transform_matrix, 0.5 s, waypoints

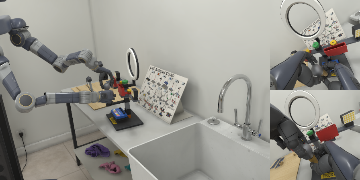R 610 33 202, -6 90 -42, 100 6 0, 18, tips 15 29 124, 21 61 126, 4 62 125, -12 57 122, -27 58 109. L 610 38 261, 0 -1 -100, -74 -67 1, 45, tips 15 -17 125, 24 -77 126, 7 -76 125, -9 -40 66, -21 -39 59. Base. Camera 805 -1560 828, -1 93 -36, 100 -1 -8
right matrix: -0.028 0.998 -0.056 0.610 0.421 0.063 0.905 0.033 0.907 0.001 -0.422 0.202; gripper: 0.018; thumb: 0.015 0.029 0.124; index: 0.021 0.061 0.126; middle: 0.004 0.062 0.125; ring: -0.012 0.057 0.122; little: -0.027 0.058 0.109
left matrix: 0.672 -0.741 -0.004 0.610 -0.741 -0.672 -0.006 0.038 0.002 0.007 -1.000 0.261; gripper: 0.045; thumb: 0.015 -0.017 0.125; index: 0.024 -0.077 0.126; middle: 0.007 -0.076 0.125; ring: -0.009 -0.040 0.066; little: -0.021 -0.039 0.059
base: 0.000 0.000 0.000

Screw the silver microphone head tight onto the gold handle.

right matrix: -0.026 0.998 -0.057 0.610 0.421 0.063 0.905 0.032 0.907 0.000 -0.421 0.202; gripper: 0.003; thumb: 0.016 0.062 0.110; index: 0.020 0.040 0.117; middle: 0.004 0.053 0.121; ring: -0.011 0.050 0.119
left matrix: 0.918 -0.397 -0.006 0.610 -0.397 -0.918 0.002 0.036 -0.006 0.001 -1.000 0.261; gripper: 0.021; thumb: 0.016 -0.031 0.122; index: 0.023 -0.069 0.125; middle: 0.006 -0.069 0.124; ring: -0.009 -0.040 0.063; little: -0.021 -0.039 0.057
